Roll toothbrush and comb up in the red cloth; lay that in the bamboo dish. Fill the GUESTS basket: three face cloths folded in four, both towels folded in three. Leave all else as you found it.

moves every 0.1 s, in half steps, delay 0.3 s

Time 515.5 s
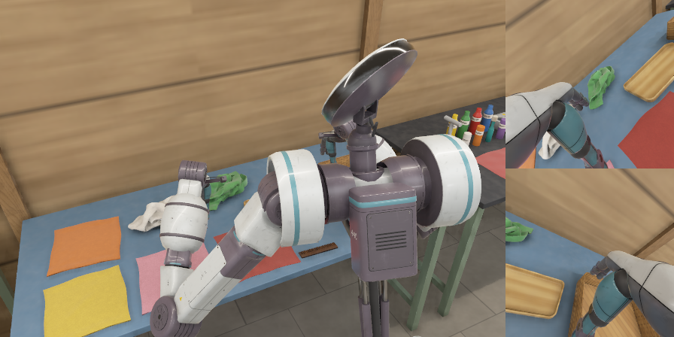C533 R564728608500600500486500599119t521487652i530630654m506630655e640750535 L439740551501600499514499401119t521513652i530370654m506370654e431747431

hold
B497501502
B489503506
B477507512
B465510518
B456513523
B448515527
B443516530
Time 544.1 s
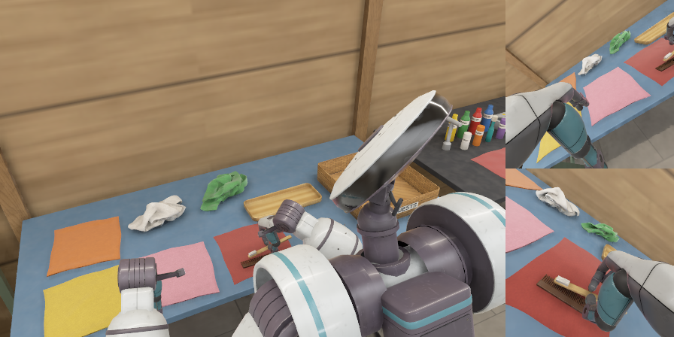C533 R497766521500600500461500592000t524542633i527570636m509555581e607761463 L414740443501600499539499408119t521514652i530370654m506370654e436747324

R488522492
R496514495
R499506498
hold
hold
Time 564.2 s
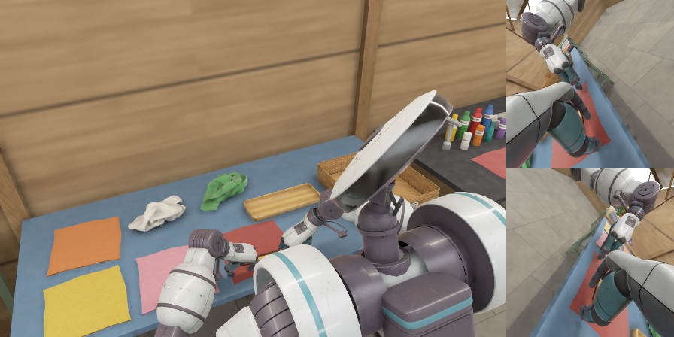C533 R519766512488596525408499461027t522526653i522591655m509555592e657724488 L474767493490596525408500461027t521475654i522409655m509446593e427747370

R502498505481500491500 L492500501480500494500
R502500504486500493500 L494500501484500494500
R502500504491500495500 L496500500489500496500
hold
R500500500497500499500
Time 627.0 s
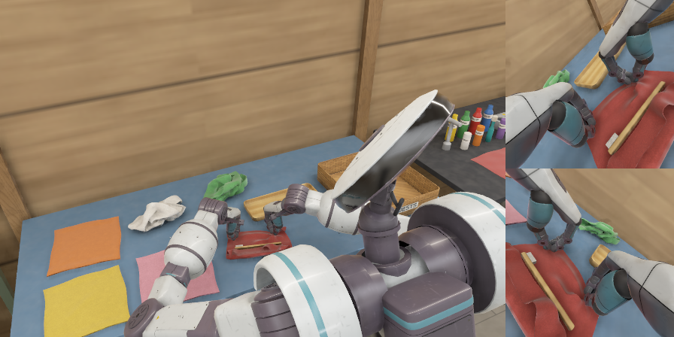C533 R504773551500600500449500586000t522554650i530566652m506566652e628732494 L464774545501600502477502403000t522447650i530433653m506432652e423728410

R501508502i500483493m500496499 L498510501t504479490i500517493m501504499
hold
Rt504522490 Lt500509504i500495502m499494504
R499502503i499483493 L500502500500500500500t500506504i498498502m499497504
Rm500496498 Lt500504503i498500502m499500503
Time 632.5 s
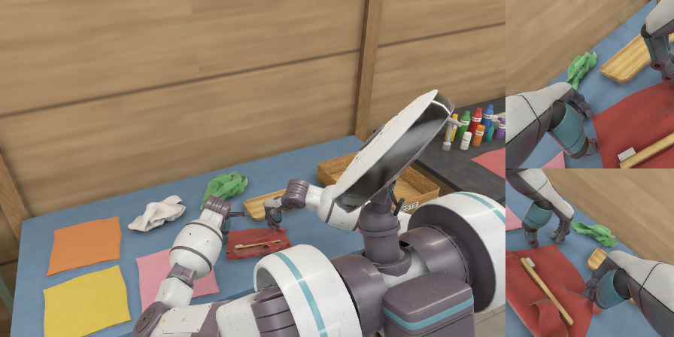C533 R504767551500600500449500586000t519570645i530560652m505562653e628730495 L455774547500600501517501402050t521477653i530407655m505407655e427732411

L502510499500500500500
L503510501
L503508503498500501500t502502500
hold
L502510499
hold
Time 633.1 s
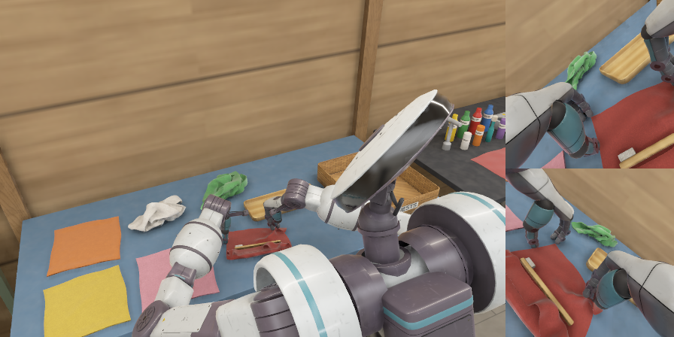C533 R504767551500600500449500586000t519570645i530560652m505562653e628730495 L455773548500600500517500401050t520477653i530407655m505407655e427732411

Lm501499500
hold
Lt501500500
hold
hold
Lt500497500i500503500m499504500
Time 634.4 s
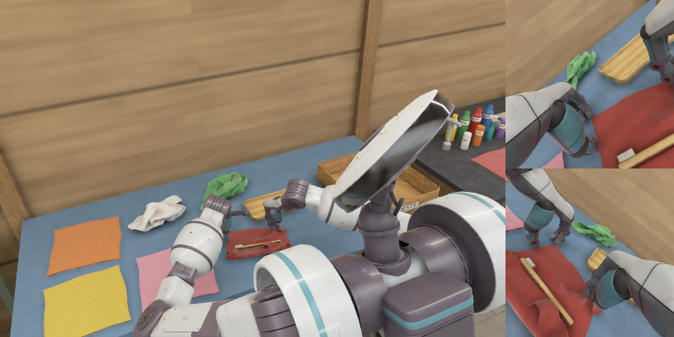C533 R504767551500600500449500586000t519570645i530560652m505562653e628730495 L456774548500600500517500401044t521476653i530411655m506412655e427732412

Lt500494500i500506500m500505500
Lt500494500i500506500m500505500
Lt500493500i500506500m500505500
Lt500492500i500507500m500505500
Lt500492500i500507500m500506500
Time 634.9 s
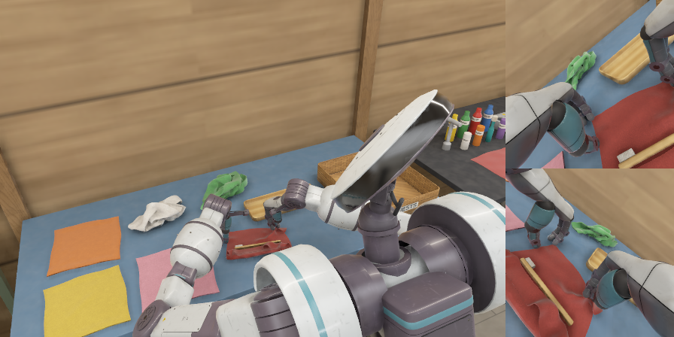C533 R504767551500600500449500586000t519570645i530560652m505562653e628730495 L456773548500600500517500401034t521473654i530418655m506420655e427732412

Lt500491499i500507500m500506500
Lt500490499i500507500m500506500
L499512503t500490499i500507500m500506500
Lt500492499i500508499m500506499
Lt500494500i500508499m500506500
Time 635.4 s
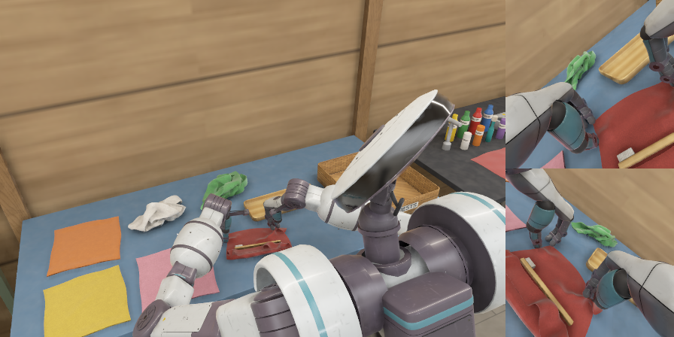C533 R504767551500600500449500586000t519570645i530560652m505562653e628730495 L456773548500600499517499401020t521468654i530427655m506428655e427732412

Lt500494500m500505500
Lt501494500i500504499m500504500
Lt501493499
Lt501492499
Lt500492499
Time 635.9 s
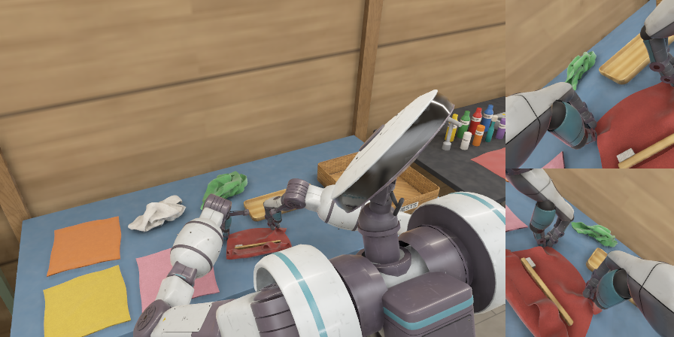C533 R504767551500600500449500586000t519570645i530560652m505562653e628730495 L456773548500600500517500401000t521457654i530438655m506437655e427732412

L499502503500500500500t500492499
L498500501t500492499
L500498500t501492499
L499490498t502487496i499508497m500504498
L499480498t503475490i499517493m501508496
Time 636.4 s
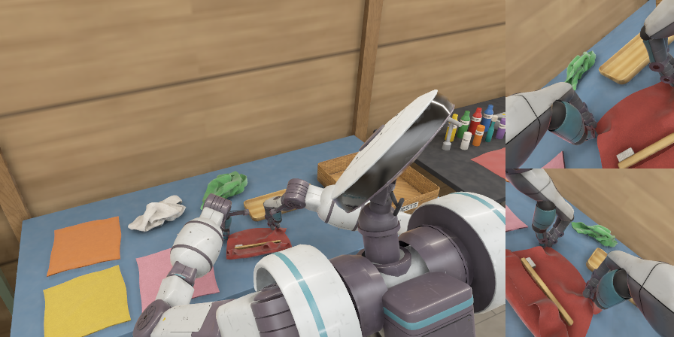C533 R504767551500600500449500586000t519570645i530560652m505562653e628730495 L456773548500600499517499401000t521453654i530438655m506440654e427732412

L500480500t505464483i498525489m501511494
L500488500
L500494500t505467484
Lt506467484
hold
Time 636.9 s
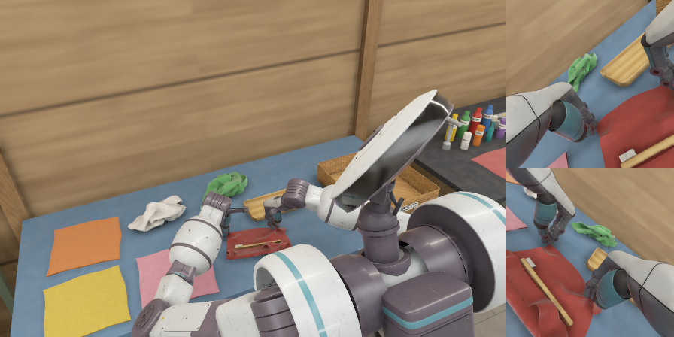C533 R504767551500600500449500586000t519570645i530560652m505562653e628730495 L456770548500600500517500401000t521448653i532438655m506442654e426731412

Lt502501500i499498500m502493501
Li499497500
hold
Lt503485495i499509496m501502499
Lt505471488i499519492m500508496
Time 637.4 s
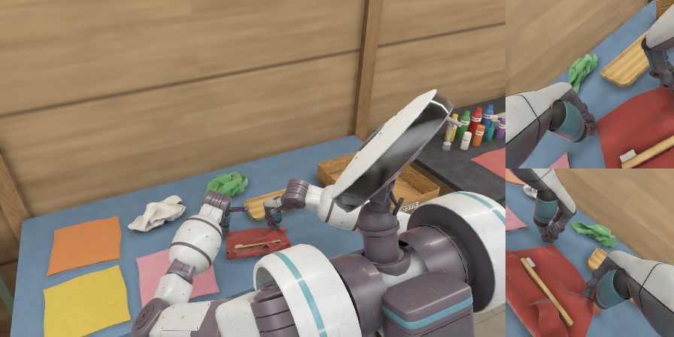C533 R504767551500600500449500586000t519570645i530560652m505562653e628730495 L456769548500600499517499401000t520448653i530438655m504442653e426730412

Lt505471488i499519492m500509496
Lt504480492i499514494m500506497
Lt503490497i499508497m501502499
Lt503491497i499507497
Lt503489497i499508497
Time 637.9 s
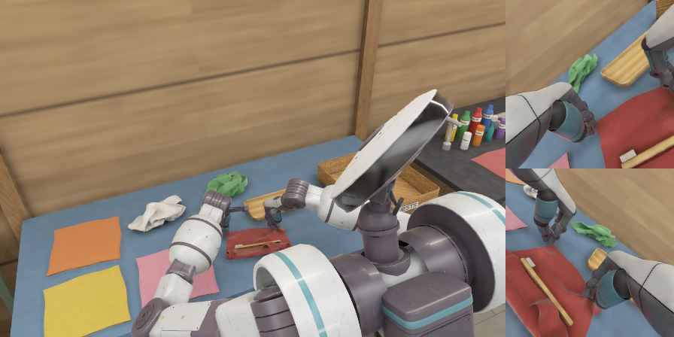C533 R504767551500600500449500586000t519570645i530560652m505562653e628730495 L456769548500600499517499401000t520446652i531436655m505438653e426730412

Lt503488496
Lt503487495i499510496m500503498
Lt503490497i499508497m500503499
Lt503489496i499509497
Lt503486495i500511496m500504498
Lt503491497i500508497m500502499
Lt503493497i500506497
Lt503492497i499506497
Lt503487495i499510496m501503498
Lt505476490i499517493m501507496
Lt505475489i499518492
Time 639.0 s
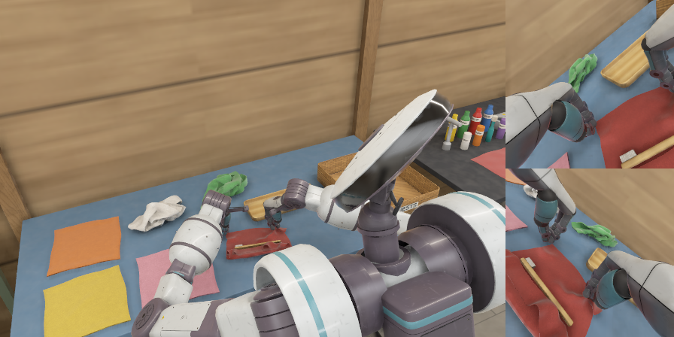C533 R504767551500600500449500586000t519570645i530560652m505562653e628730495 L456769548500600499517499401000t520447653i530436655m506437654e426730412

hold
Lt504477491i498516493
Lt505476490i498517493
Lt505478491i498515493
Lt503486495i497510496m500504499
Lt503487495i496509496
Lm500504498
Lt503491497i499507497m500502499
Li500508497
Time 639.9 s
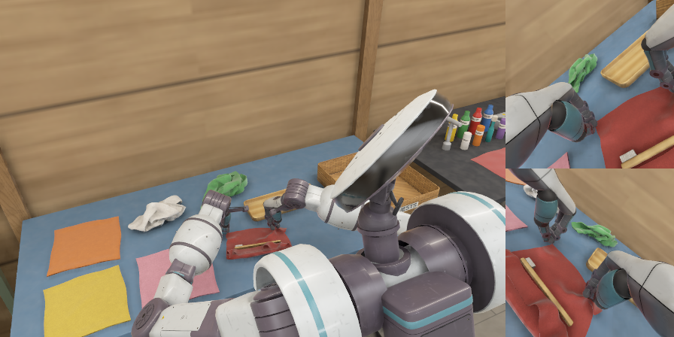C533 R504767551500600500449500586000t519570645i530560652m505562653e628730495 L456769548500600499517499401000t520445652i531436655m506437654e426730412

Lt503488496i500509496m501503498
Li499510496
Lt503487495m500504498
Lt504483493i498513495m500506497
hold
Lt504485494i499512495m501505498
hold
Li500512495
Lt504483494i500513495
Lt504482493m500505497
Lt504484494i499512495
Lt503488496i498509496m500503498
Li498510496m501503498
Lt504486495m501504498
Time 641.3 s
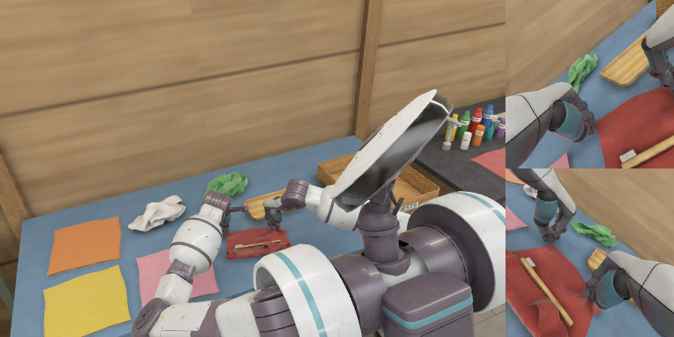C533 R504767551500600500449500586000t519570645i530560652m505562653e628730495 L456769548500600499517499401000t520445652i531436655m506437654e426730412

Lt504484494i499512495
Lm500505498
hold
Lt504485494
Lt504487495i499510496m500504498
hold
L500500500500504500500t503491497i499507497m501501499
L500498500500510500500t502509501i500489501m500486502
L500494500500516500500t502532502i501470501m500473502
L502492499500520500500t502538502i501464501m500468502
L502492499502524499500t501534500i499474499m500479499
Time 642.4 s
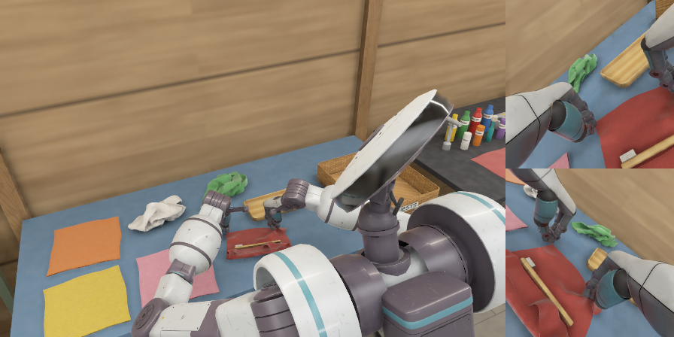C533 R504767551500600500449500586000t519570645i530560652m505562653e628730495 L456769548500600499516499401000t519446652i531436655m505437654e426730412

L503494501502528499500t500517499i499486499m500484499
L503494501500530500500i499495499m500491499
L504494500500528500500
L504496498499528498500
L504498498499528498500
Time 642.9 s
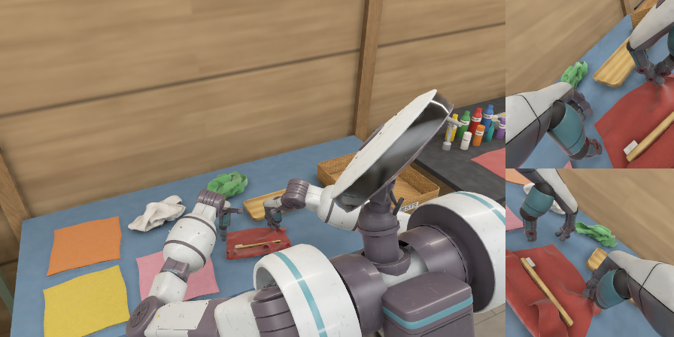C533 R504767551500600500449500586000t519570645i530560652m505562653e628730495 L456767548499600500496500400064t521485654i530400655m506403655e423727412

L503496501500528500500
L503496503500528500500
L505496502499528498500
L504500500499528498500
L504500500500528500500
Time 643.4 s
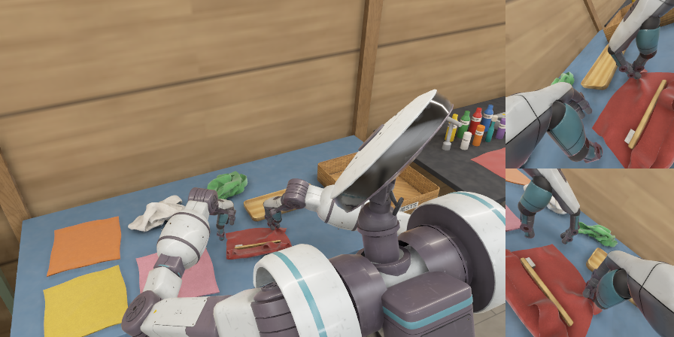C533 R504767551500600500449500586000t519570645i530560652m505562653e628730495 L457766548499600500469500405070t521487653i530397655m506397655e421724413

L504500500500528500500
L505500502499528498500
L505502502499528498500
L507502501500530500500
L508504503500528500500
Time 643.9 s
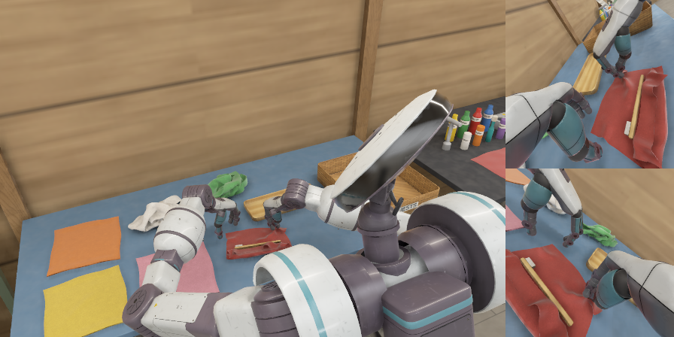C533 R504767551500600500449500586000t519570645i530560652m505562653e628730495 L459766548499600501444500417070t521487653i530397655m506397655e421721417

L508504503498528501500
L508504503498528501500
L510506502500528500500e510486528
L510508502500528500500
L509506505498528501500
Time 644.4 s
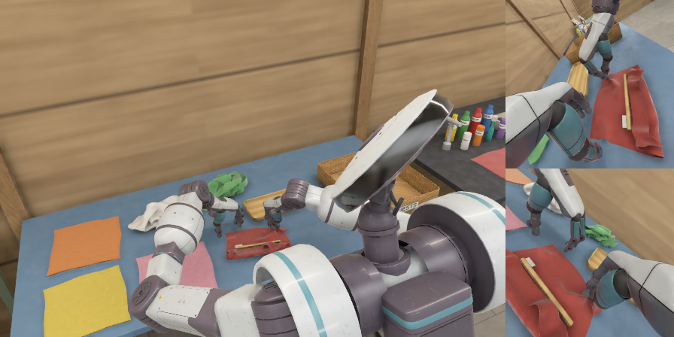C533 R504767551500600500449500586000t519570645i530560652m505562653e628730495 L460767548500600501424500436070t521487653i530397655m506397655e424719423

L511508504498528501500
L511508504500528500500
L510508502500526500500
L508508503498520501500
L505506502498514501500
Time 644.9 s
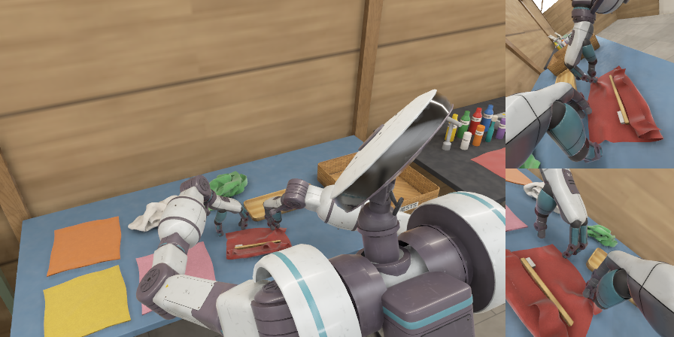C533 R504767551500600500449500586000t519570645i530560652m505562653e628730495 L463768549500600500409500459070t521487653i530397655m506397655e428716431

L505502502500510500500
hold
L500500500
hold
hold
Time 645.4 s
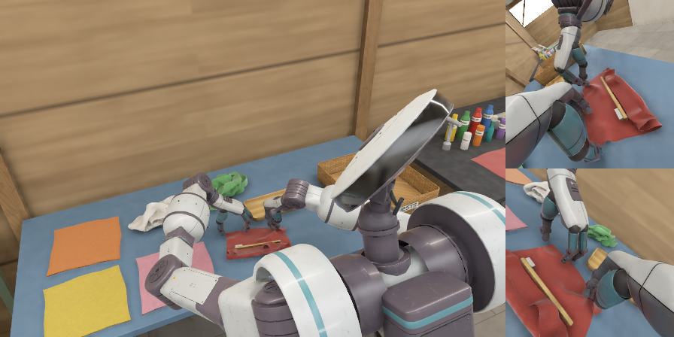C533 R504767551500600500449500586000t519570645i530560652m505562653e628730495 L465770550500600501403500475070t521487653i530397655m506397655e432715436

L500504500
L500514500498500501500
L500520500
L501522502
L501520502501500502500
L500518500
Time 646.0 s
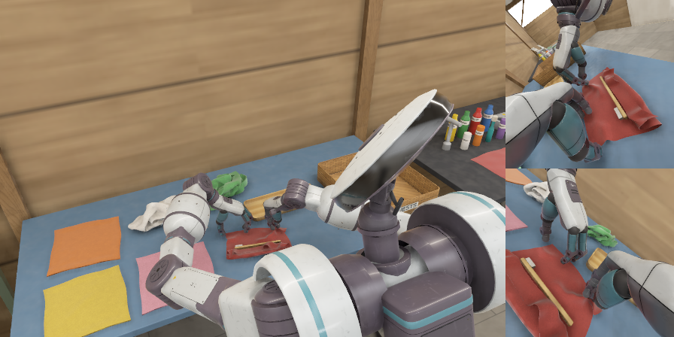C533 R504767551500600500449500586000t519570645i530560652m505562653e628730495 L465771550500600500403500476070t521487653i530397655m506397655e433715437

L497514499
L498512501m500499500
Li500499500
L500510500
Li499499500
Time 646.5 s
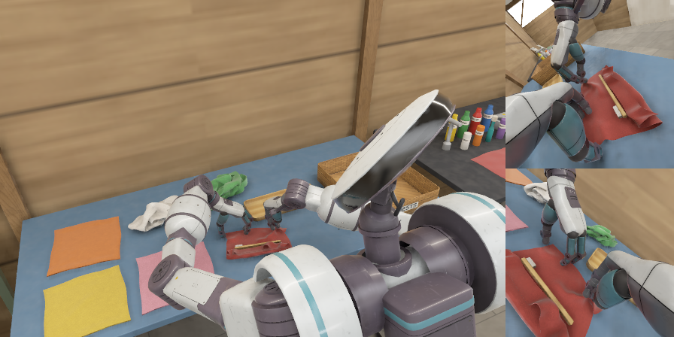C533 R504767551500600500449500586000t519570645i530560652m505562653e628730495 L465773550500600500403500476070t521487653i530397654m506397654e434716437

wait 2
Lt500497499i500504500m500503500
Lt500495499i500505500m500505500
L498508501t500495500i500505500
Lt500495500i500505500m500505500
L497510499t500495500i500505500m500505500
Lt500496500i500505500m500505500
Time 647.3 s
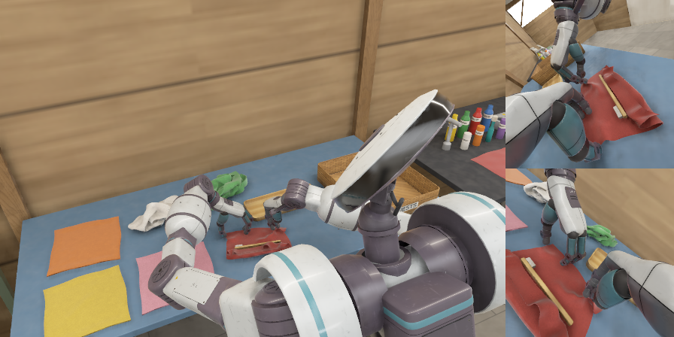C533 R504767551500600500449500586000t519570645i530560652m505562653e628730495 L466773550500600500403500476065t521484653i530399654m506400654e434716437

Lt500496500m500505500
L497508499t500496500i500505500m500505500
L497510499m500505500
Lt500496500i500504500m500505500
Lt500496500i500504500m500505500
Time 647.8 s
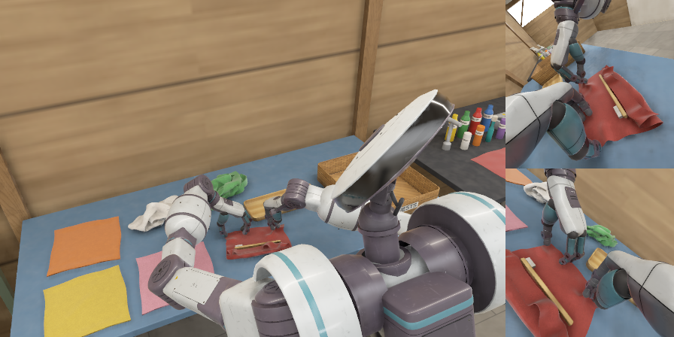C533 R504767551500600500449500586000t519570645i530560652m505562653e628730495 L465773550500600500403500476055t521480653i530403654m506407654e434716437

Lm500505500
Lt500496500i500504500m500505500
Lt500496500m500505500
Lt500496500i500503500m500505500
Lt500495500i500503501m500505500
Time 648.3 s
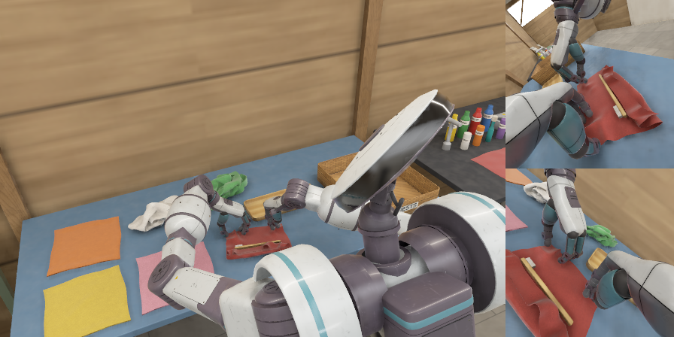C533 R504767551500600500449500586000t519570645i530560652m505562653e628730495 L465773550500600500403500476045t522476653i530407654m506415654e434716437

Lt500495500i500503501m500505500
Lt500495500i500504500m500505500
L497510499t500495500i500505500m500505500
Lt500495500i500505500m500505500
Lt500495500i500504500m500505500
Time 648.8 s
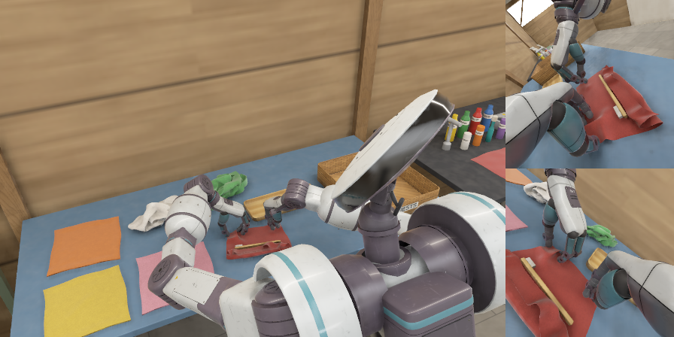C533 R504767551500600500449500586000t519570645i530560652m505562653e628730495 L465773550500600500403500476034t522471653i529411655m506422655e434716437

Lt500495500i500505500m500505500
Lt500495500i500505500m500505500
Lt500495500i500505500m500505500
Lt500494500i500505500m500505500
Lt500494500i501505500m500505500
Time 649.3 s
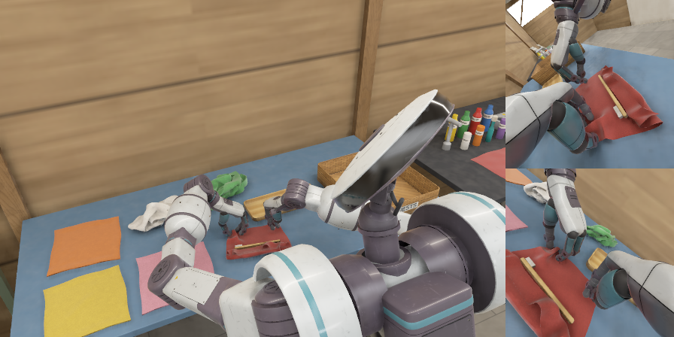C533 R504767551500600500449500586000t519570645i530560652m505562653e628730495 L465773550499600500403499476022t522466654i529417654m506430655e434716437

Lt500493499i501505500m500506499
Lt500492499i500505500m500505500
Lt500492499i500505500
L500508500t500494500i500504500
Lt500494500i500504500
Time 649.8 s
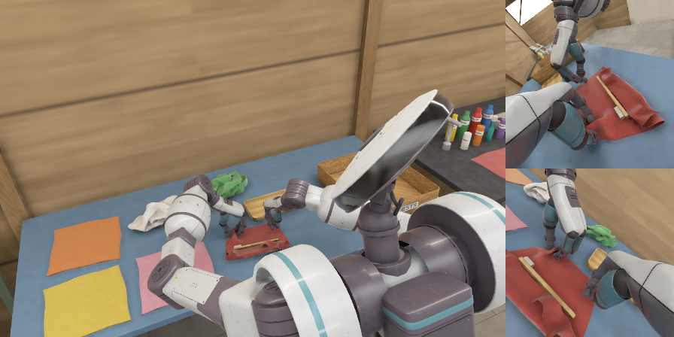C533 R504767551500600500449500586000t519570645i530560652m505562653e628730495 L465773550499600500403499476009t522461654i530425654m506438654e434716437

Lt500493499i500505500
Lt499492499i500505500
Lt499497499i500505500
Li500506500
L500510500i500507499
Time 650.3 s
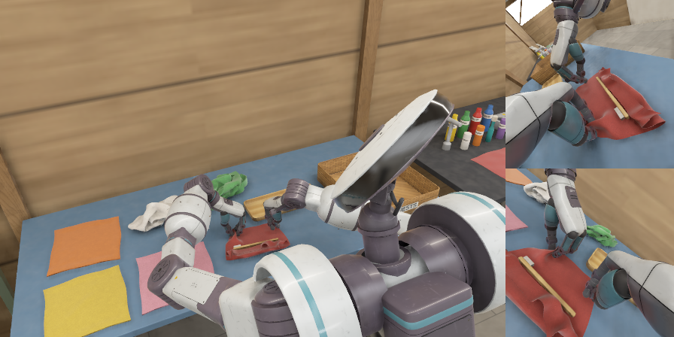C533 R504767551500600500449500586000t519570645i530560652m505562653e628730495 L465773550499600500403499476000t522455654i530431655m506439655e434716437

Lt500490498i500505498m500503499
Lt502477492i499512494m501507496
Lt504465486i498519491m501511494
Lt504463483i498522489m501512493
Lt504464484
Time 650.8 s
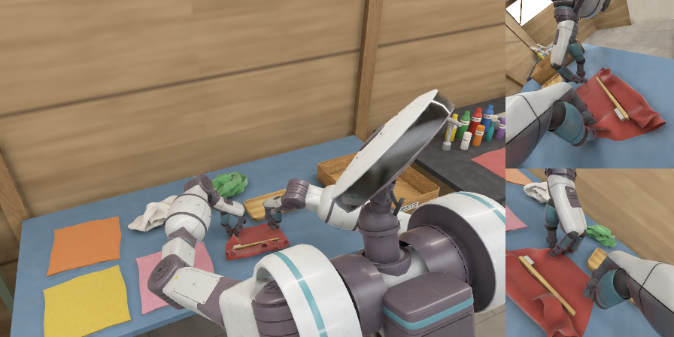C533 R504767551500600500449500586000t519570645i530560652m505562653e628730495 L465773550499600500403499476000t521455654i530436655m506439655e434716437

Li493517491
hold
hold
hold
R499500503500494500500 L500508500501500497500
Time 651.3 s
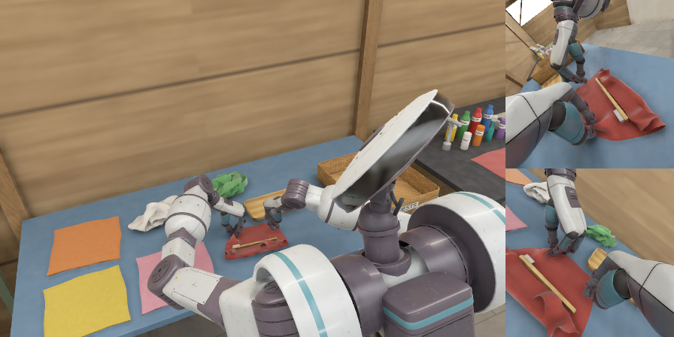C533 R504767551500600500449500586000t519570645i530560652m505562653e628730495 L465773550499600500403499476000t520452653i534438654m503440654e434716437

R499498503500486500500t505503498i499492496m502497497 L497506499500500496500
R497496503500480500500t503480506i500511502m501512501 L497504499501500493500
R498494505500478500500t501461508i500529503m499528503 L497500499502500490500
R498494505500476500500t500453509i501527503m500525502 L497498499502500490500
R497494503499472503500t499453510i500525504m500520502 L499496498504500489500
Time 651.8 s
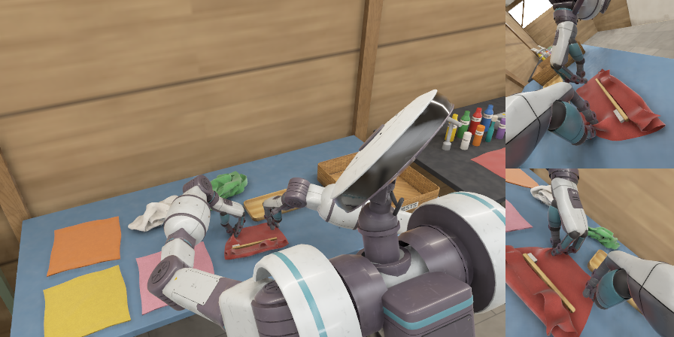C533 R504767551500600500443500582000t519570645i530560652m505562653e628729496 L465773550501600501403501476000t520452653i535439654m503439654e434716437

R497496503499472503500t500457511i501525506m500515502 L499496498504500489500
R497496503498472501500t503483502i499514501m501509501 L497496499504500489500
R498496505500472500500 L497496499504500489500
R496498506500474500500 L497498499502500490500
R495500504498474501500m501502500 L497498499502500490500
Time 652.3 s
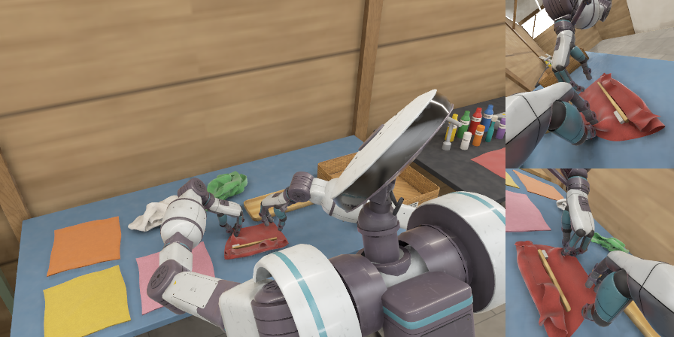C533 R503765552500600500425500566039t519527653i531586654m504586654e631725498 L465772550511599504404511476000t520451653i535439654m503440654e433718435

R496500506498472501500 L497496499504500489500
R496500506498472501500 L499498498504500489500
R493502505498474501500e495484513 L497500499504500489500
R493502505500474500500 L497498499504500489500
R495500509500472500500 L497498499504500489500
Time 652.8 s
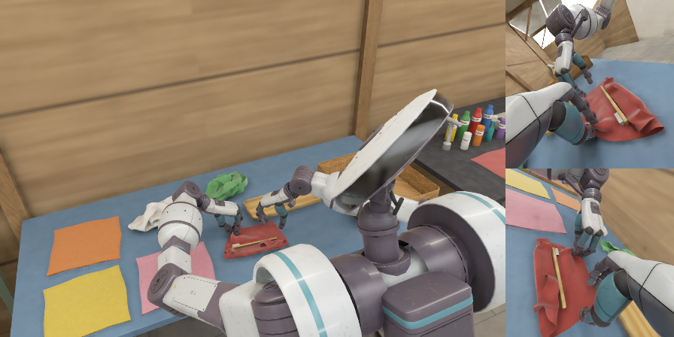C533 R502765554500600500410500544050t521523653i530593654m506593655e632721501 L465771550520598508405521477000t520451653i535439654m503440654e433720433

R494500507498472501500 L497498499504498489500
R494500507498474501500 L497500497504498489500
R494502507500474500500 L497500497504498489500
R492502508500472500500 L497498497504498489500
R492502508500472500500 L497498497504500489500
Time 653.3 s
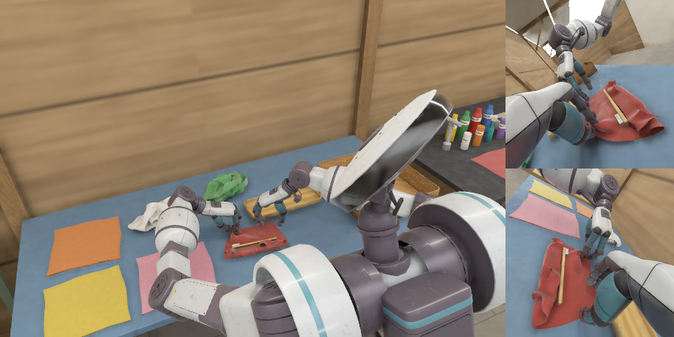C533 R500765556500600500402500519050t521523653i530593654m506593655e629717504 L464770550530595512408532477000t520451653i535439654m503440654e434722432

R493502510500474500500 L497500497504500489500
R493502510498474501500 L499502498504498489500
R491502508498474501500 L499502498504498489500
R492502508499474498500 L497502497502498490500
R492502508499478498500 L497500497502498490500
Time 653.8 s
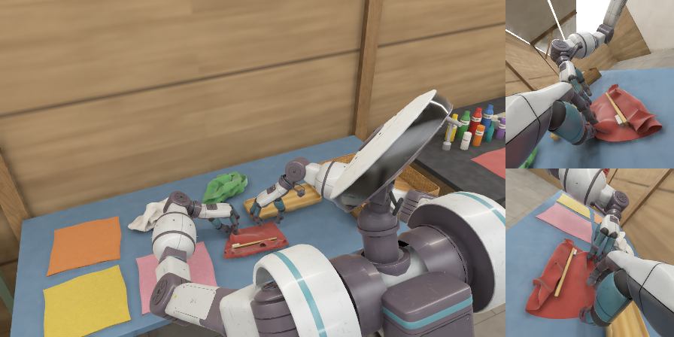C533 R499765558500600501400500493050t521523653i530593654m506593655e622716506 L464769549539591516412542478000t520451653i535439654m503440654e434725430

R493502505500484500500 L499500498
R497502503500488500500 L500500500502500495500
R499500503 L500498500
hold
hold
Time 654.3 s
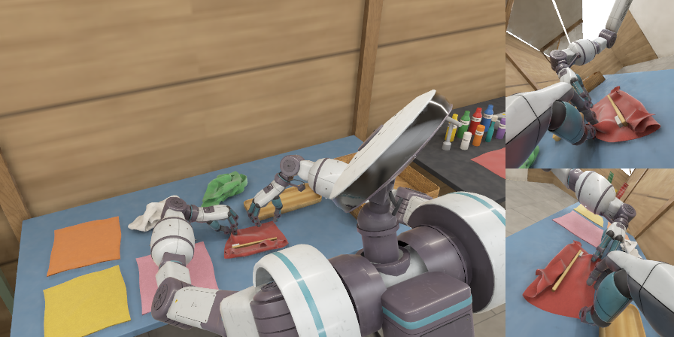C533 R497766560499600500404499473050t521523653i530593654m506593655e614714508 L464769549545587519416549478000t520451653i535439654m503440654e435727428

hold
R502504504500496500500t501497500i500503500m500503500
R505510507500492500500t501494500i500506500m500506500
R506514508500490500500 L500502500
R507516510502488499500t500496500
R506514508502490499500
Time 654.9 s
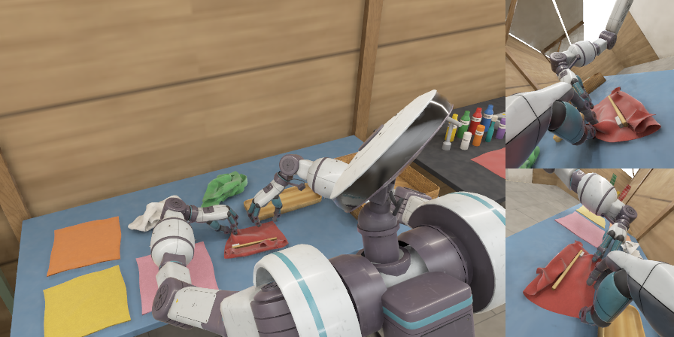C533 R497766560500600500405500470051t521522653i530594654m506594655e613714509 L464769549547586519416550478000t520451653i535439654m503440654e436727429

R502510505499492498500
hold
hold
R502502499
hold
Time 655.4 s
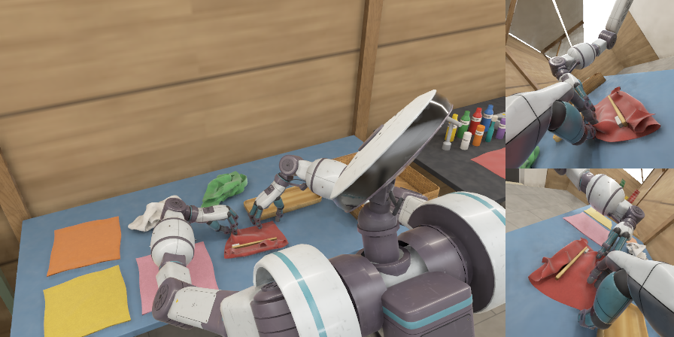C533 R498770562500600500408500461062t522517653i530599654m506599655e609714509 L464769549547586519416550478000t520451653i535439654m503440654e436728429

hold
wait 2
R500506500
R500514500
R500518500502500499500
R498516501
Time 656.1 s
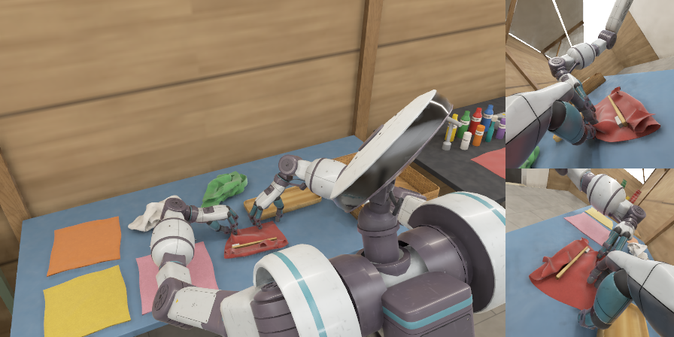C533 R498770562500600500408500461062t522517653i530599654m506599655e609714509 L464769549547586519416550478000t520451653i535439654m503440654e436728429

R500514500
hold
R500512500i499501501
R500510500m500502501
hold
